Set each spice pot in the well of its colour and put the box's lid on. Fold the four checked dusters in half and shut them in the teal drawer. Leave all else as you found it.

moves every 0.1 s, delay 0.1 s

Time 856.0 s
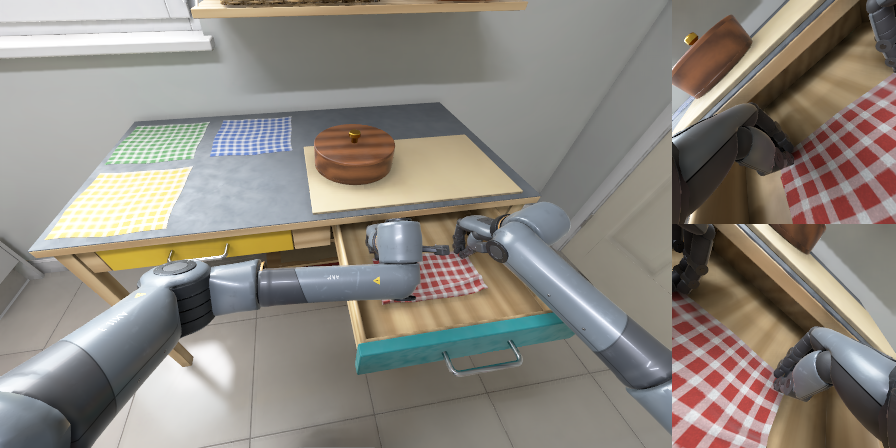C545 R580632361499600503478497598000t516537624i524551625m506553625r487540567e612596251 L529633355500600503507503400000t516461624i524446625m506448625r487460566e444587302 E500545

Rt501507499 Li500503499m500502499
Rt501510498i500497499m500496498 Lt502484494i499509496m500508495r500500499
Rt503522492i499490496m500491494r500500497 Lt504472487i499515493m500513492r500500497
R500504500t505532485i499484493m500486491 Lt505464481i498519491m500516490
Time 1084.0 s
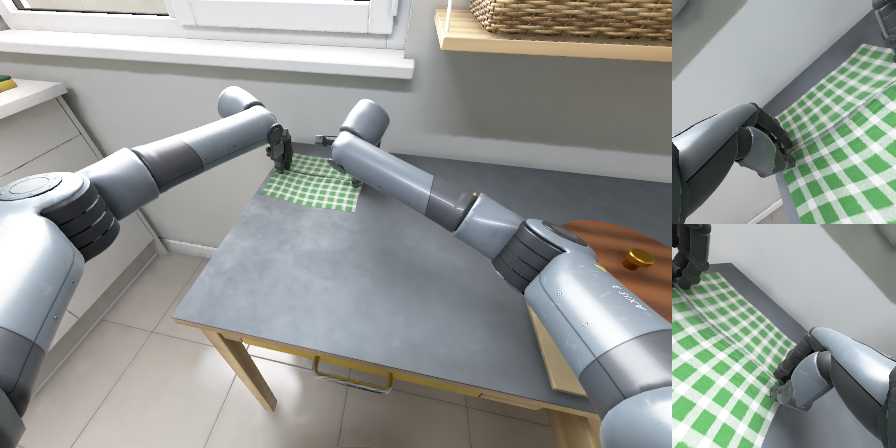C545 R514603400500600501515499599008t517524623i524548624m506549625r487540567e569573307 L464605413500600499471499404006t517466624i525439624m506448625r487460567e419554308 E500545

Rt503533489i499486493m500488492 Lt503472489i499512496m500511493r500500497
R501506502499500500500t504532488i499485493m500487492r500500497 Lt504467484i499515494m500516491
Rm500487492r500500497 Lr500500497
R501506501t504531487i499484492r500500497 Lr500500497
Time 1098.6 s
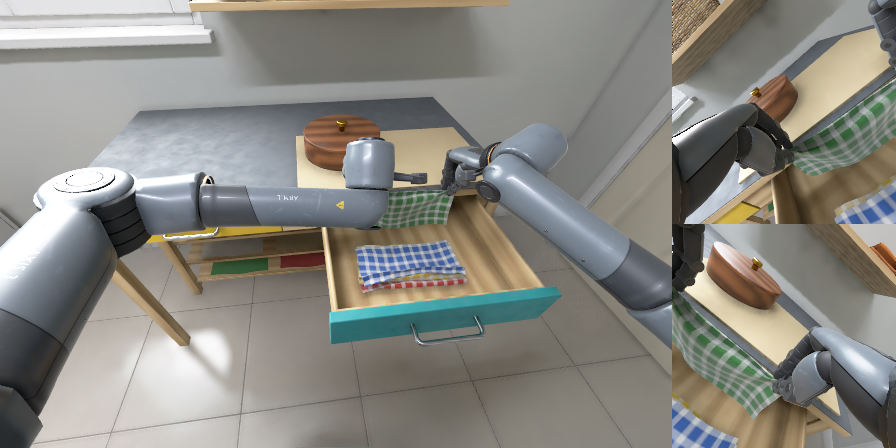C545 R567597381496598522481478596000t517532623i524548624m506545623r486543556e614580269 L515598374499598522505522403000t519459623i524443623m506450624r486457556e430555311 E500545

R501510493500498500500 L501511490499498500500
R501508490 L501509488499499500500e501503500
R501507488499499500500 L501507487499499500500e500501500
R502507487498499499500 L501507486499499500500e501503500
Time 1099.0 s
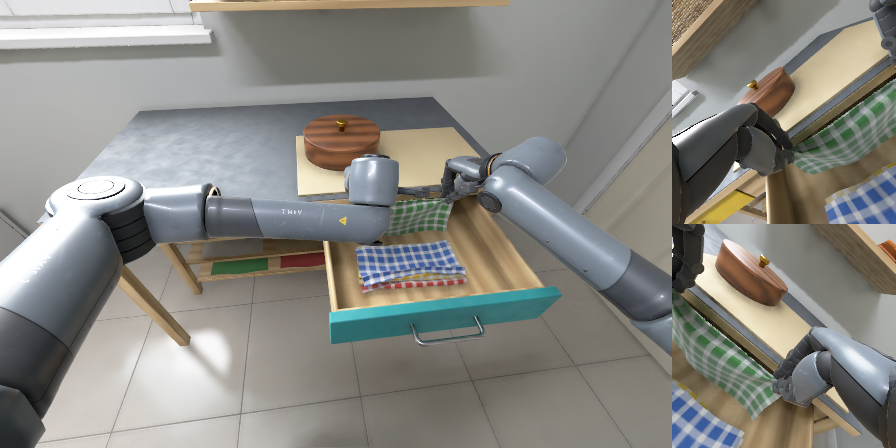C545 R568601378495598521478478595000t517532623i524548624m506545623r486543556e615581266 L516603370498598521508521403000t519459623i524443623m506450624r486457556e430557311 E500545

R502508487 L502507486499499500500e501502500
R502507488499500500500 L502507486498500500500e501502500
R501508488499500500500 L501508487
R501508488498499500500 L501508487499500500500
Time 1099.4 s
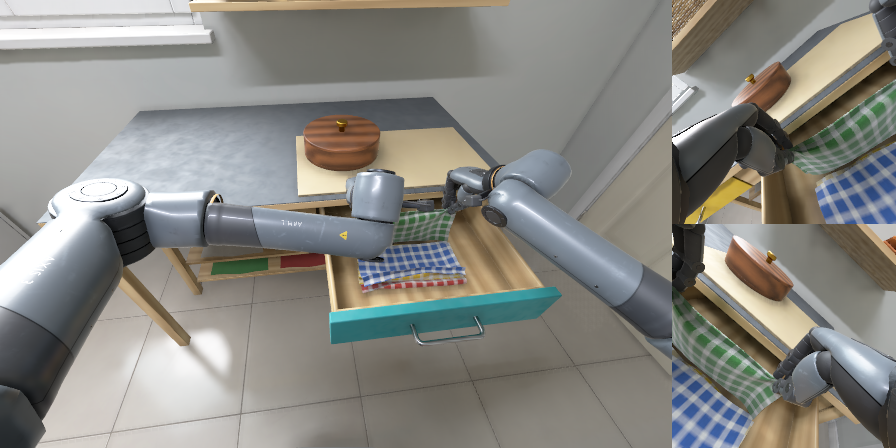C545 R568605373495598519478480595000t517532623i524548624m506545623r486543556e617581262 L517606364498598519509520402000t519459623i524443623m506450624r486457556e430558311 E500545

R501508487 L501509487499499500500
R502509487499500499500 L502509487498499500500
R502509487499500499500 L502509488
R501508488498500500500 L501509488499500500500
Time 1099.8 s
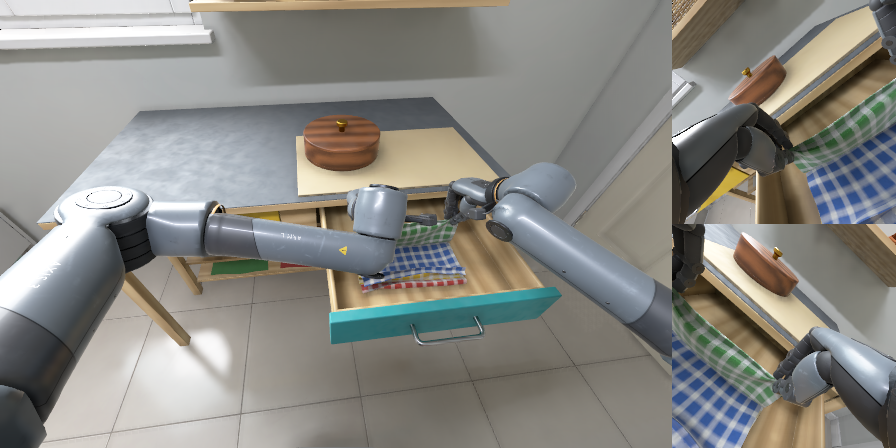C545 R569609367496598518477482596000t517532623i524548624m506545623r486543556e618581257 L517610359498598518510518402000t519459623i524443623m506450624r486457556e430561310 E500545

R501508488 L501509487499500500500
R502509487 L502509487499500500500
R502509487499500499500 L502509488498500500500
R502509487498500499500 L502510487
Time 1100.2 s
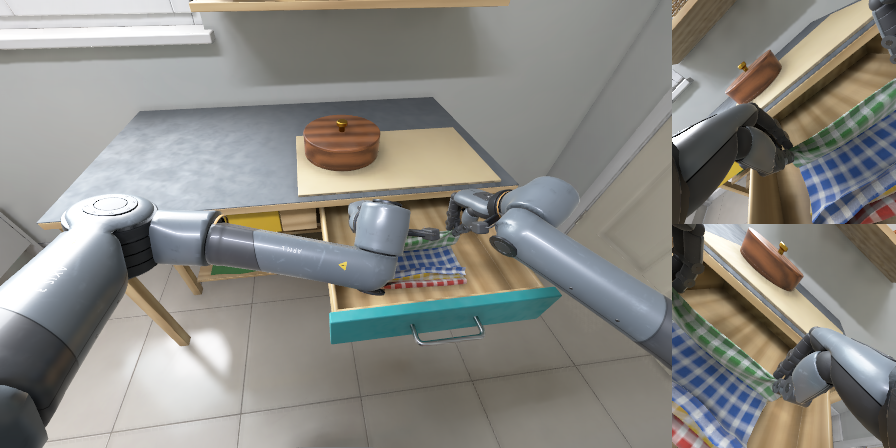C545 R569612362496599516477484596000t517532623i524548624m506545623r486543556e620582252 L518614353498599516510516402000t519459623i524443623m506450624r486457556e431563310 E500545

R501509487 L501509487499500500500
R501509487499500500500 L501509487499500500500e501501500
R502509487498500500500 L502509488499500500500e500501500
R502509488 L502509488499500500500
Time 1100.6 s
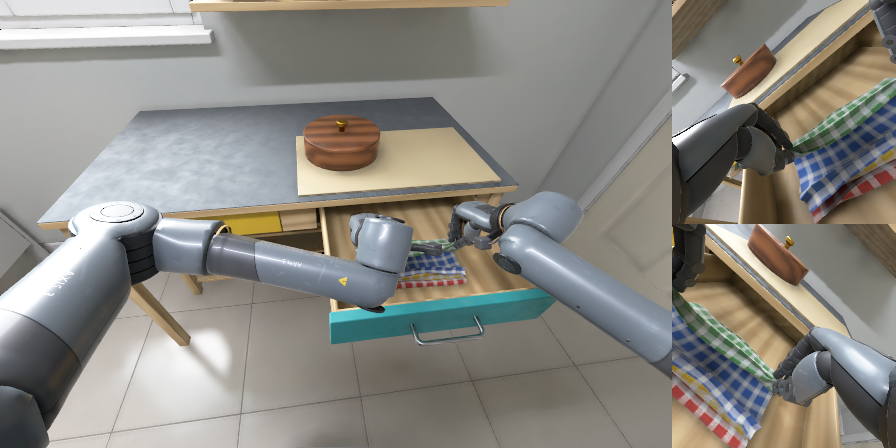C545 R570616356497599514477486596000t517532623i524548624m506545623r486543556e621581247 L519618347498599514510514402000t519459623i524443623m506450624r486457556e431565309 E500545

R501509488e503496490 L501509488498500500500
R501507490499500499500 L501507490
R501505493 L501505492
R500503496
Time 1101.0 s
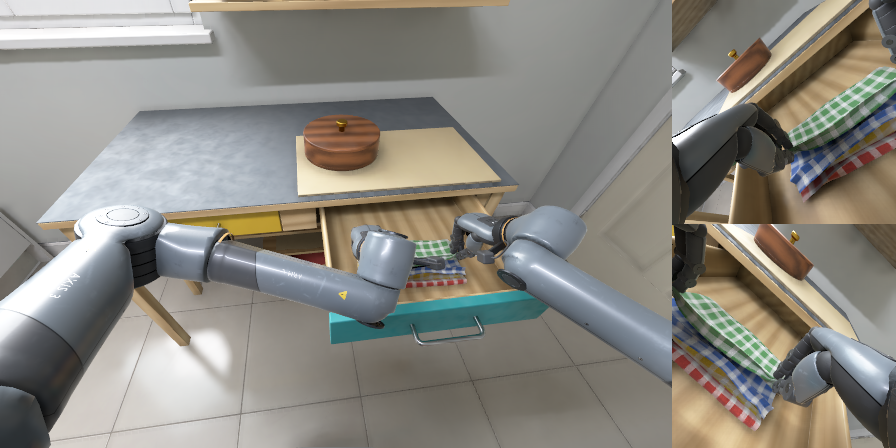C545 R571620351497599512477487596000t517532623i524548624m506545623r486543556e622580243 L519622343498599512510512401000t519459623i524443623m506450624r486457556e431567309 E500545

R500500499
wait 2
R500500500
hold
R500500499t504529488i499486493m500490493r500500501 L500500499t502475488i499510496m500511493r500501501
R500499497t502516495i500498498m500503498r500499504 L500500497t500489495i500502499m500500497r500502504
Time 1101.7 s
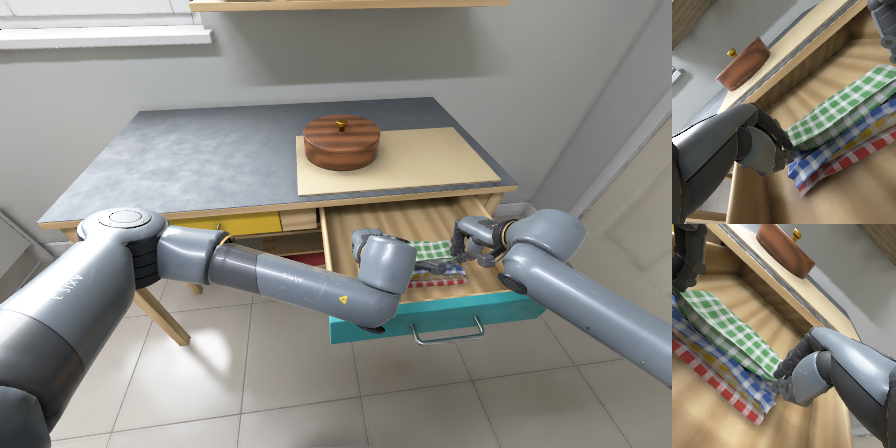C545 R571621350498599512477488596000t517532623i524548624m506545623r486543556e622580242 L519622342498599512510512401000t519459623i524443623m506450624r486457556e432568309 E500545

R500499496t500500499i501513500m500516501r500497507 L500500495t499507500i501493501m500488500r500502507
R501500495t500494500i502517500m500519501r500499506 L500499495t498514501i501491502m500484501r500500507
R501500495t500490501i502516500m500518501r500500506 L500499496t498517501i501491501m500485501r500500506
R500499496t500493502m500509501r500500504 L501499496t499511501i500495501m500492501r500501504
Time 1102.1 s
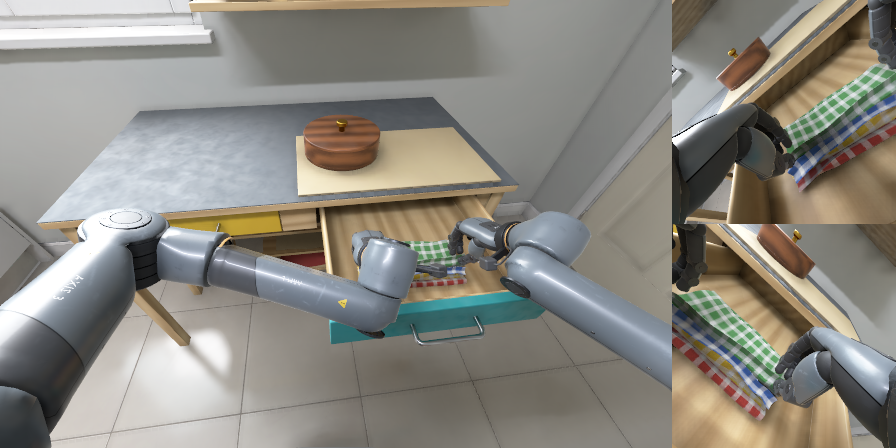C545 R571621348498599512476488596013t517531622i525562624m506561624r487541563e622579240 L519622340498599512510512401014t517467623i525436625m506437624r487459563e432568309 E500545

R500499496i500503500 L501500496t500504500m500498500
R500499495i500499500m500499500 L501500496
R500499495m500499500 L500499495t500499500m500501500
R500500496 L500499495
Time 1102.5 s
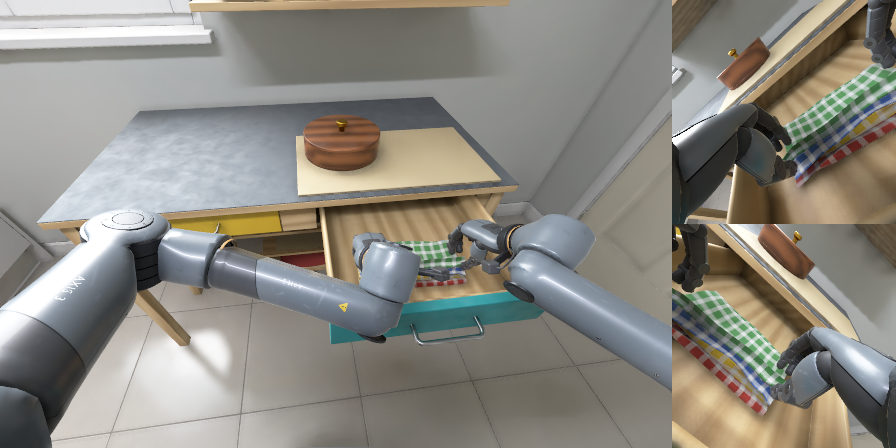C545 R571620347498599512477488596024t517527624i525567624m506567625r487540566e623579239 L520622338498599512510512401025t517474623i525433625m506433624r487460567e432569309 E500545

R501500497 L500499497
L500500499
hold
hold
R500496499 L500496500
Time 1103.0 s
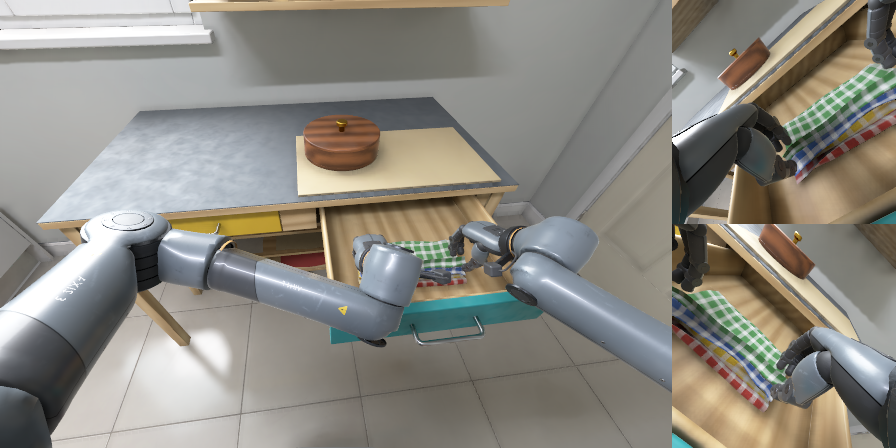C545 R571620346498599512476488596023t517527624i525566624m506567625r487540566e623578237 L520622337498599512510512401023t517473623i525433625m506433624r487460567e432569309 E500545

R500491498499501500500 L500491499499501499500
R500487498 L500486499498501499500
R499485498499501500500 L500483499
R500483499498501500500 L500482500498501500500e499490502
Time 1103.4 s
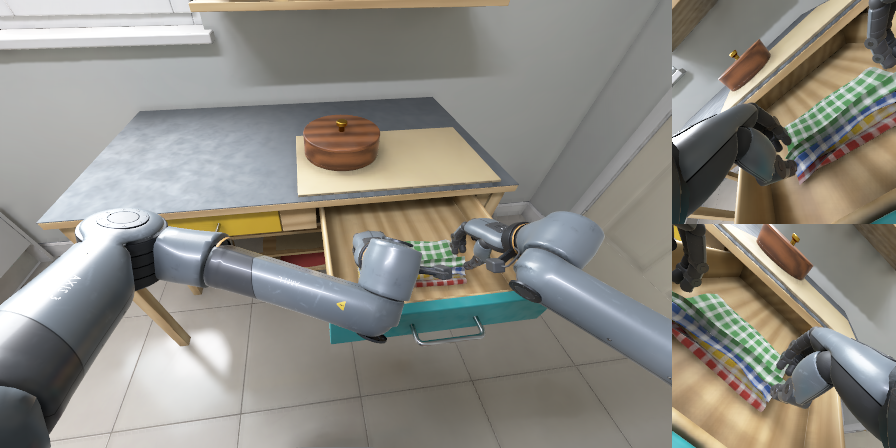C545 R571617345498599511477489597023t517527624i525566624m506567625r487540566e624576238 L520619337499599511509511401023t517473623i525433625m506433624r487460567e431568309 E500545

R500482501 L499482503e498489502
R498483505498501499500 L498484507498501500500e497489502
R497486508497501499500 L497485510497501500500e496492501
R497486511497501499500 L496487513497501500500
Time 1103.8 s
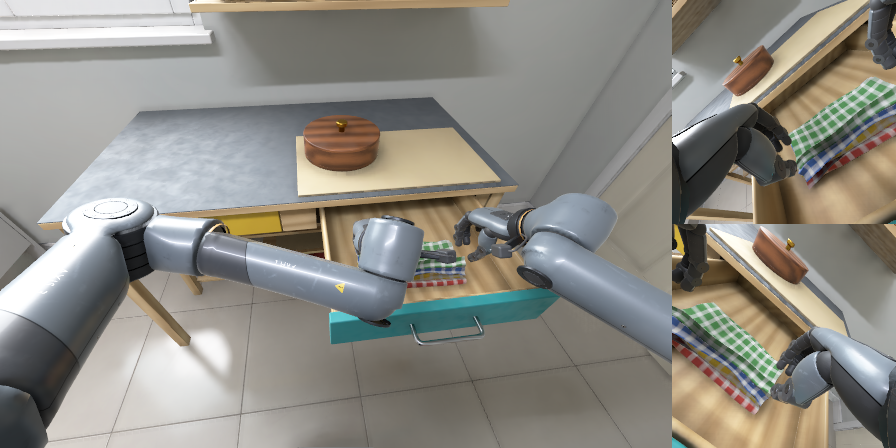C545 R571610345498600509479491597023t517527624i525566624m506567625r487540566e625573241 L519611338499600508508508401023t517473623i525433625m506433624r487460567e430564310 E500545

R496487513 L496488514498501500500
R496488513498501500500 L496488515498501500500
R496488513498501500500 L496488515
R496488513498501499500 L496488514498501499500
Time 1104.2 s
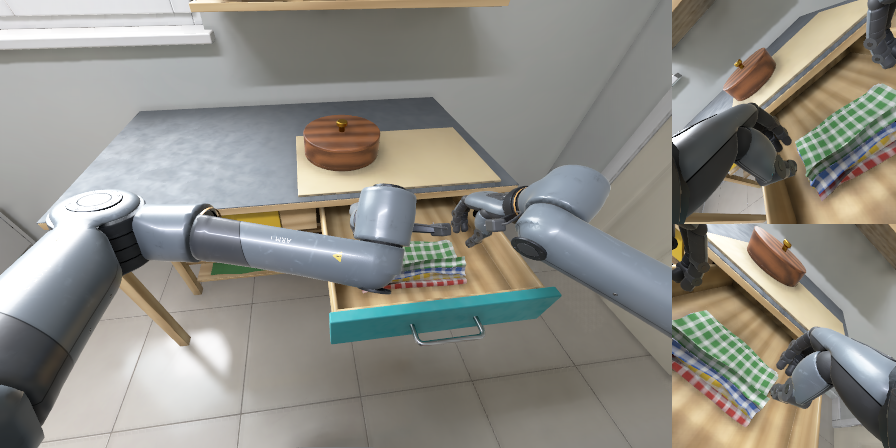C545 R570604350499600505480495598023t517527624i525566624m506567625r487540566e624571249 L518606344499600504506504400023t517473623i525433625m506433624r487460567e428561310 E500545

R496488513498500499500 L496488514
R496489512498500500500 L496489513498501500500
R497490511498501500500 L497490511
R497492508 L498492509499500500500
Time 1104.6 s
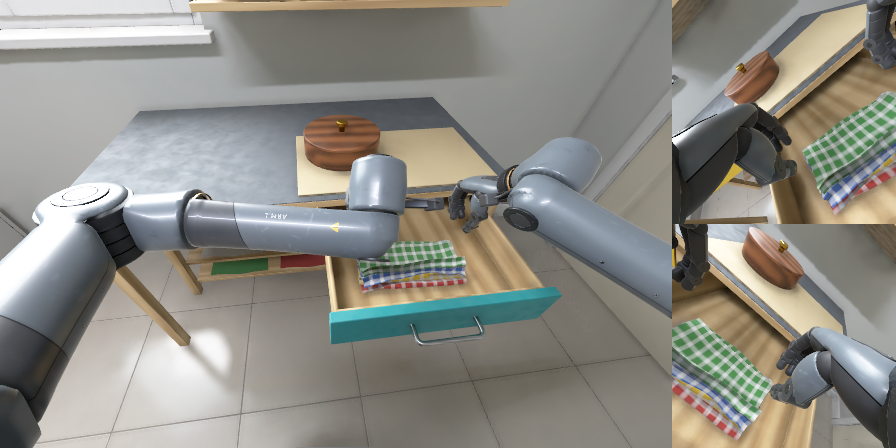C545 R568599356500600501481499598023t517527624i525566624m506567625r487540566e622571257 L516601350500600501505501400023t517473623i525433625m506433624r487460567e427559310 E500545

R498494506 L498494507499500500500
R499497503500500500500
hold
hold
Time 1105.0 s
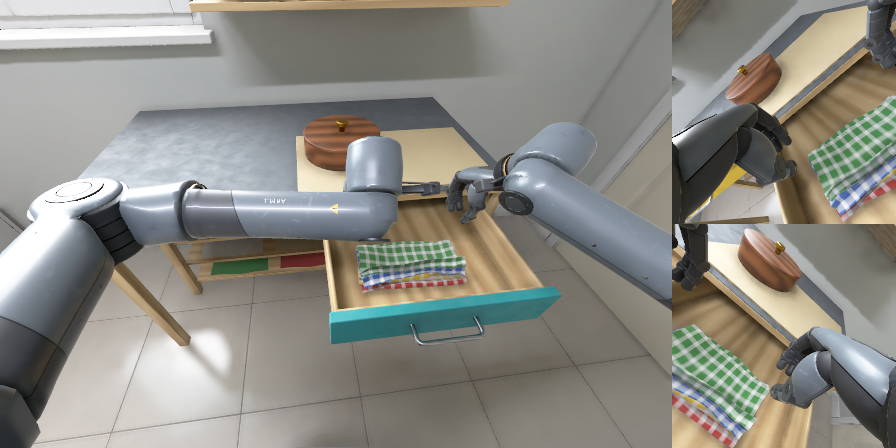C545 R567597359500600500481500598023t517527624i525566624m506567625r487540566e621571261 L516598353500600500505500400023t517473623i525433625m506433624r487460567e427557310 E500545

hold
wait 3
R501498500 L500498500e499495500
R501492500e500491500 L500492500e499489500
R500484499e500484500 L500484500e499483500
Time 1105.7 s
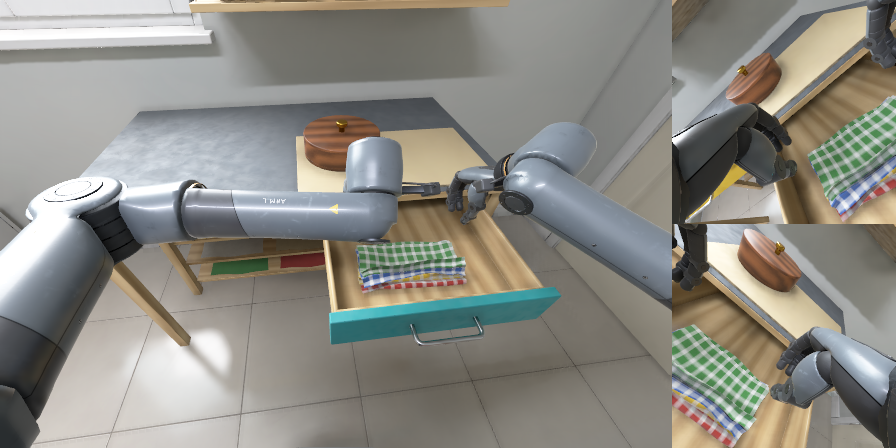C545 R567597359500600500481500598023t517527624i525566624m506567625r487540566e621571261 L516599353500600500505500400023t517473623i525433625m506433624r487460567e427557310 E500545

R500478499e500479501 L500478499e499479500
R500473500e500477502 L499473500e500477500
R500474500e500477502 L499474500e500478500
R500479500e500479501 L500479500e500480500
